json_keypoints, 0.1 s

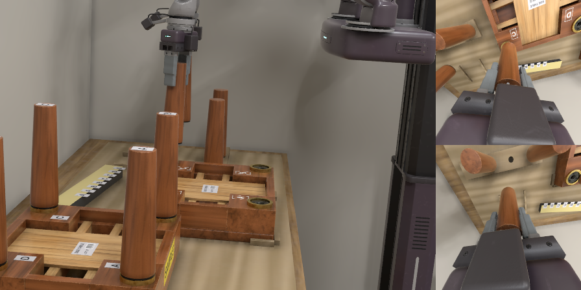R 533 -21 1140, 0 0 -100, 1 100 0, 45. L 525 247 1138, 2 4 -100, 47 88 4, 45. Base. Camera 344 2016 1391, 4 -97 -22, -100 -5 6
{"right": {"points": [533.6, -21.1, 1260.4, 532.7, -53.5, 1140.4, 533.6, 11.1, 1140.3]}, "left": {"points": [522.9, 241.9, 1257.7, 540.0, 275.1, 1139.2, 509.4, 218.2, 1136.4]}, "base": [0.0, 0.0, 0.000]}

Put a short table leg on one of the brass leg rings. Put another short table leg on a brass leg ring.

{"right": {"points": [533.7, -22.1, 1261.4, 533.0, -46.7, 1141.3, 533.6, 3.2, 1141.5]}, "left": {"points": [532.3, 266.5, 1260.6, 538.3, 291.6, 1140.7, 526.5, 243.0, 1140.4]}, "base": [0.0, 0.1, 0.000]}
